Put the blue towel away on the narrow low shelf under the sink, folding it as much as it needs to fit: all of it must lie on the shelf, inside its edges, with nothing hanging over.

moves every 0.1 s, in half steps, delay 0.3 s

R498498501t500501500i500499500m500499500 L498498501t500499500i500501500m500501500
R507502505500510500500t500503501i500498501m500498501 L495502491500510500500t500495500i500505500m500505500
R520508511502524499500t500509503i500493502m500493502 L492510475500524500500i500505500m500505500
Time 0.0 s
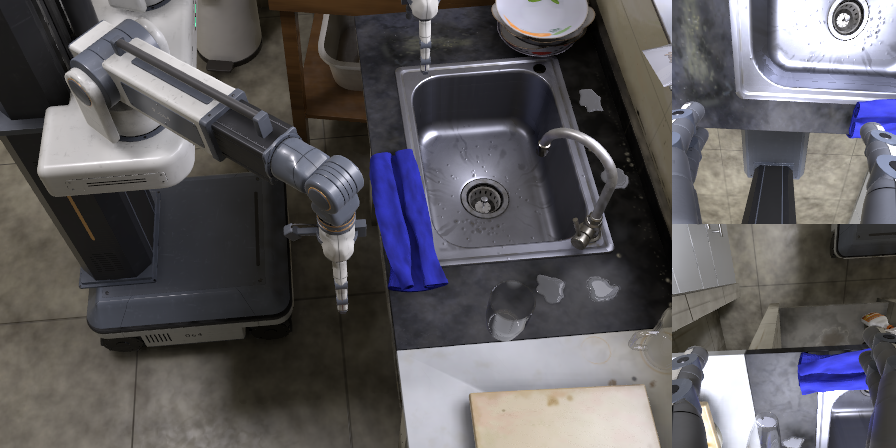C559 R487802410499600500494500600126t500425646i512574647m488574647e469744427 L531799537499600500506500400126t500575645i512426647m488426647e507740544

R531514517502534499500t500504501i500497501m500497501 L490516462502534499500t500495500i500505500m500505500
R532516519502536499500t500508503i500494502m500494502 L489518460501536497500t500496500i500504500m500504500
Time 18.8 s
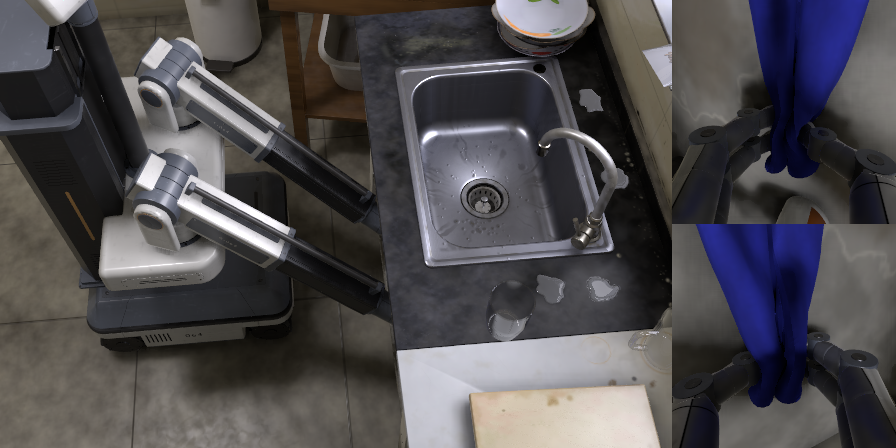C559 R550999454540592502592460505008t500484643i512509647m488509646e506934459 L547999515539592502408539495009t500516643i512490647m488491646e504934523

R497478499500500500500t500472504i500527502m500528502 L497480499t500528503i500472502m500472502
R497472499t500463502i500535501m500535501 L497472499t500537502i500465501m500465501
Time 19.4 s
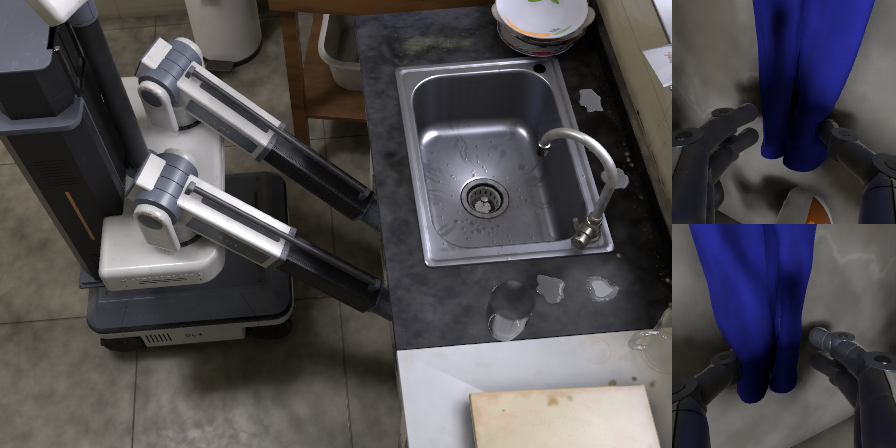C559 R550999454539592503592461506061t500457647i512535649m488536649e506931459 L546999515539592502408539495063t500544646i512464649m488464649e503931523

R464442498500500504500i500501500 L462442499500500504500t500498500
R451442499499500505500 L452442498499500505500
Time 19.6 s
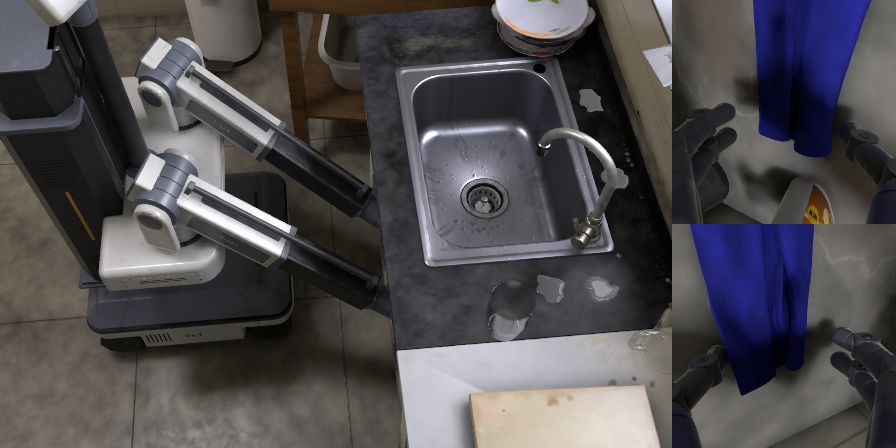C559 R549995454539592503592461506089t500444645i512550647m488551647e505927459 L545996515539592502408539495090t500556645i512449647m488449647e502927523

R436444498500500507500t500501500 L438446497500500507500
R424448496499500510500 L424448496499500510500
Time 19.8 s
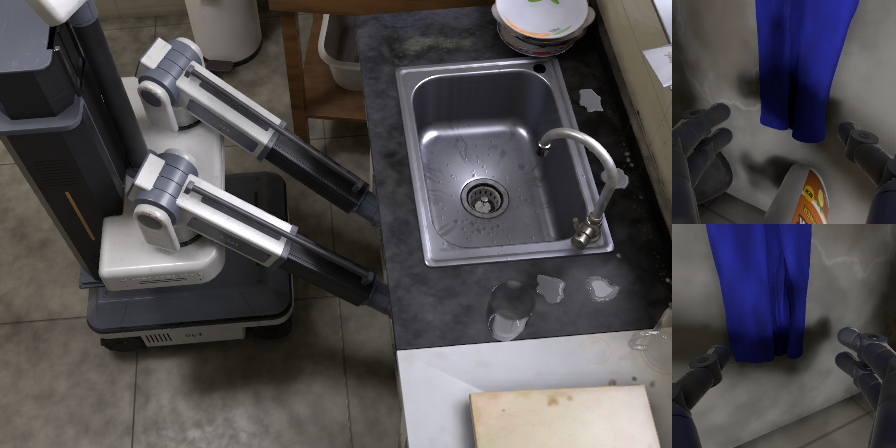C559 R546989454538592502592462506090t500445645i512553647m488553646e503922459 L542990515538592503408538495090t500554645i512447647m488447647e500922523

R412454496500500512500 L409456495500500512500
R404462493500500512500 L402462494500500512500
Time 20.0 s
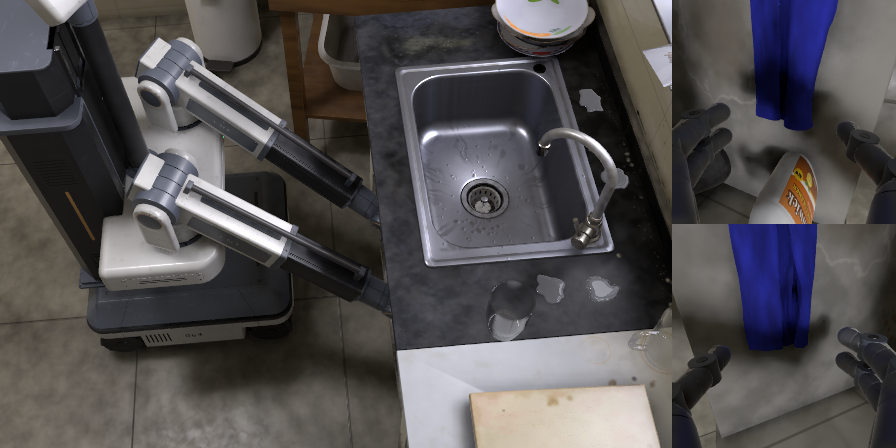C559 R540983454536593502593464506090t500446645i512553647m488553646e498916459 L537984515536593502407536495090t500554645i512447647m488447646e496916524

R399470494500500512500 L400470495500500512500
R405478495500500512500 L405478495500500512500
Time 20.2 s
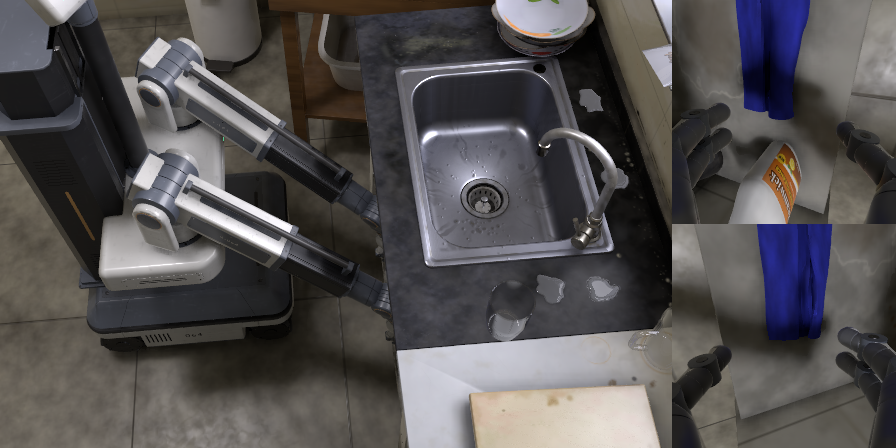C559 R531978453532595502594468506090t500446645i512553647m488553646e492911460 L528979514532595502406532495090t500554645i512447647m488447646e490911524

R441488497 L439488498
R478494499
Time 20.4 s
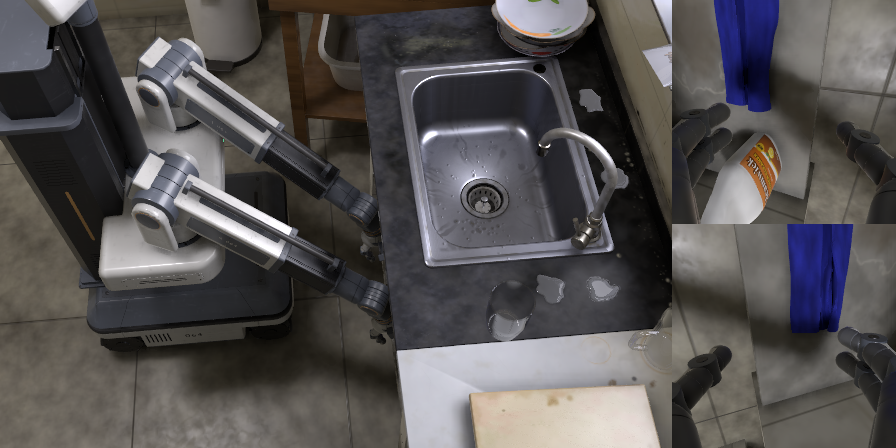C559 R521975452529596502596471506090t500446645i512553647m488553646e485906460 L517975513529596502404529495090t500554645i512447647m488447646e482907524

L498498501499498503500
R500498500498500501500 L502498499
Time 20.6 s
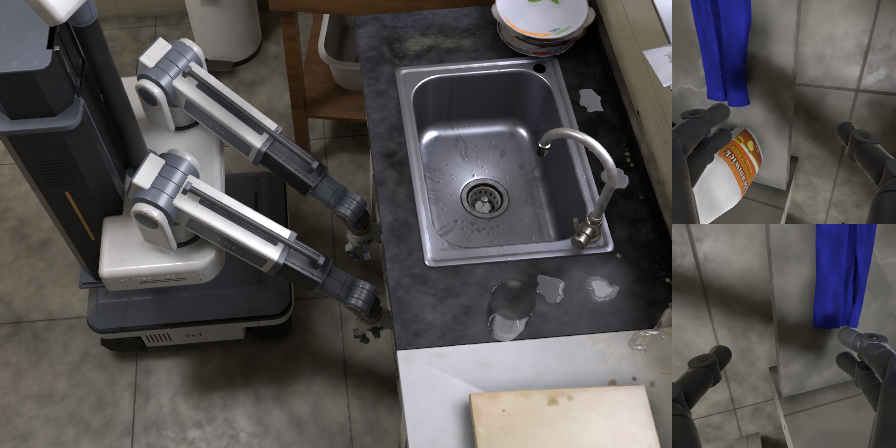C559 R511973452525597502597475506090t500446645i512553647m488553646e477903460 L508973513525597502403525495090t500554645i512447647m488447646e474904524

hold
hold
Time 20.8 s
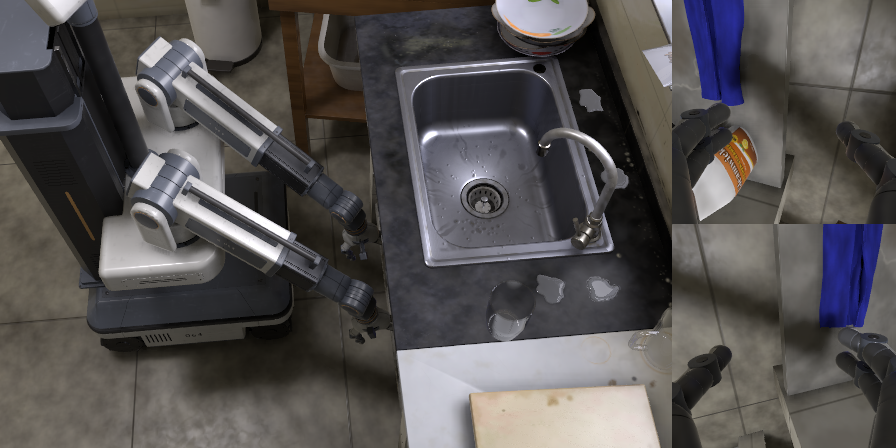C559 R510973452525597502597475506090t500446645i512553647m488553646e474902460 L507973513525597502403525495090t500554645i512447647m488447646e472903524

hold
hold
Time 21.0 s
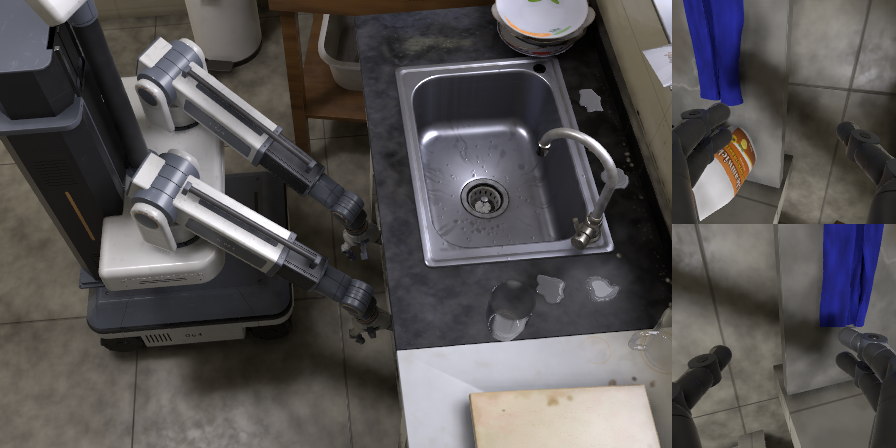C559 R510973452524597502597475506090t500446645i512553647m488553646e475902460 L507973513524597502403524494090t500554645i512447647m488447646e472903524

L498498501
hold
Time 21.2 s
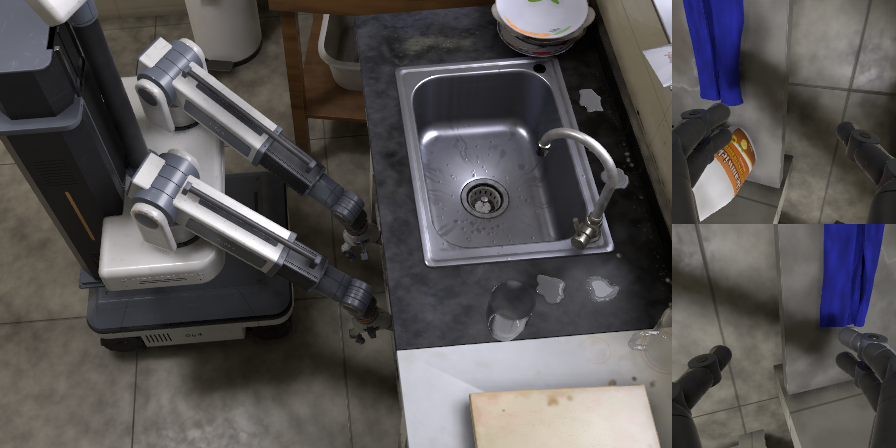C559 R510973452524597501597476506090t500446645i512553647m488553646e475902460 L507973513524597502403524494090t500554645i512447647m488447646e473903524

hold
hold
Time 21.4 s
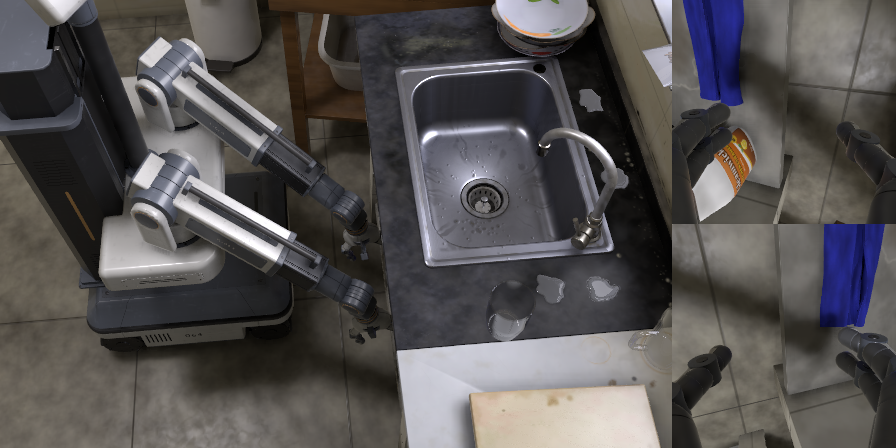C559 R510973452524597501597476506090t500446645i512553647m488553646e475902460 L507973513524597502403524494090t500554645i512447647m488447646e473903524

hold
hold
